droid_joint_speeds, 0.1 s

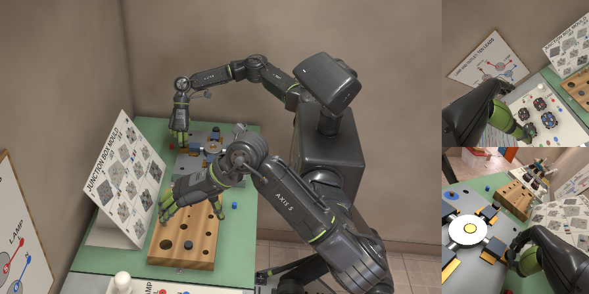R joints 91 57 -105 72 -47 72 92, 496 -318 95, 0 0 -100, -3 100 0, 20, tips 14 28 124, 24 64 126, 6 63 125, -10 43 56, -22 42 51. L joints 13 114 30 103 112 -89 24, 353 389 470, 0 0 -100, -100 0 0, 96, tips 15 12 123, 21 -106 124, 4 -106 125, -13 -107 122, -28 -104 102. Torso joints 422. Base. Camera 255 1013 1173, 5 -77 -63, -100 -9 3

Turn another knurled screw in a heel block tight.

[0.22, 0.46, -0.26, 0.82, -0.61, -1.13, 1.82, 0.95, -0.001, -0.009, -0.001, 0.000, 0.000, 0.000, 0.000, 0.000, 0.000, 0.000, 0.000, 0.000, 0.000, 0.000, 0.000, -0.01, 0.00, 0.00, -0.01, 0.00, 0.01, 0.00, 0.00, 0.000, 0.000, 0.000, 0.000, 0.000, 0.000, 0.000, 0.000, 0.000, 0.000, 0.000, 0.000, 0.000, 0.000, 0.000, 0.000, 0.000, 0.000, 0.00]
